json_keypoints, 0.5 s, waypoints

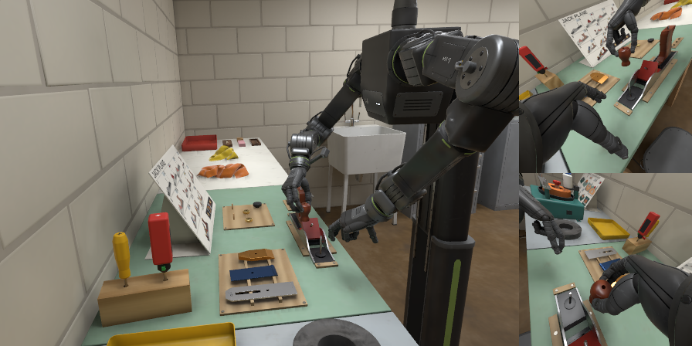R 330 82 992, -28 25 -93, 68 74 -1, 29, tips 13 17 104, 20 59 105, 5 60 105, -9 36 47, -18 35 43. L 221 233 966, -11 -36 -93, -96 28 0, 81, tips 12 11 103, 20 -88 105, 5 -89 105, -8 -34 55, -18 -32 50. Base. Camera 420 1017 1357, 4 -96 -27, -100 -3 -3
{"right": {"points": [363.5, 52.0, 1103.4, 313.1, 63.3, 992.3, 346.5, 99.8, 991.9], "thumb": [13.1, 17.4, 104.4], "index": [19.9, 59.0, 105.2], "middle": [4.9, 59.9, 105.0], "ring": [-8.9, 35.9, 46.8], "little": [-18.5, 35.1, 42.9]}, "left": {"points": [233.8, 275.8, 1077.5, 172.4, 246.6, 966.6, 269.0, 218.5, 966.1], "thumb": [12.3, 10.9, 103.1], "index": [19.8, -88.1, 104.7], "middle": [5.4, -89.4, 105.3], "ring": [-8.2, -33.6, 55.5], "little": [-18.1, -32.5, 50.2]}, "base": [0.0, 0.0, 0.000]}

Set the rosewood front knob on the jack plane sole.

{"right": {"points": [322.8, 92.8, 1077.9, 276.1, 107.6, 967.1, 297.8, 134.2, 966.8], "thumb": [13.1, 26.5, 102.4], "index": [18.9, 54.0, 104.2], "middle": [4.9, 56.9, 104.0], "ring": [-9.1, 36.1, 46.5], "little": [-17.9, 34.4, 43.7]}, "left": {"points": [233.9, 276.0, 1077.4, 172.4, 246.8, 966.5, 269.0, 218.7, 966.0], "thumb": [12.4, 10.1, 103.4], "index": [19.9, -89.2, 104.6], "middle": [5.4, -88.7, 105.2], "ring": [-8.3, -33.7, 55.1], "little": [-17.9, -32.5, 50.1]}}
